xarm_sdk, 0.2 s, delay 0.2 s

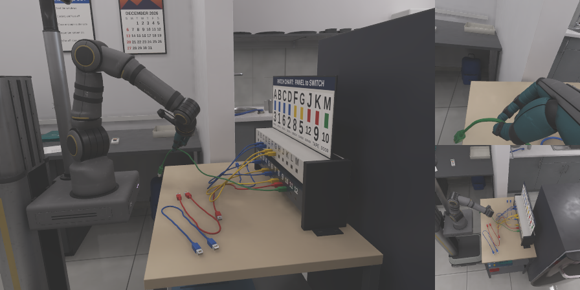R 326 81 147, -48 30 -82, 53 85 -1, 0, tips 12 31 104, 14 47 106, 5 36 62. Base. Camera 352 -933 394, 12 97 -23, 99 -13 -3
arm.set_servo_cartesian([326.2, 80.9, 147.5, -179.6, -34.6, 147.9])
arm.set_gripper_position(0)
arm.move_thumb(12.1, 31.4, 104.4)
arm.move_index(13.8, 46.5, 105.7)
arm.move_middle(5.4, 36.4, 62.3)
base.move(0.0, 0.0, 0.0)

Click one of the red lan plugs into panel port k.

arm.set_servo_cartesian([367.9, 137.1, 145.2, -180.2, -34.4, 131.5])
arm.move_thumb(13.1, 31.8, 104.6)
arm.move_index(13.8, 46.4, 105.7)
arm.move_middle(5.4, 36.6, 62.5)
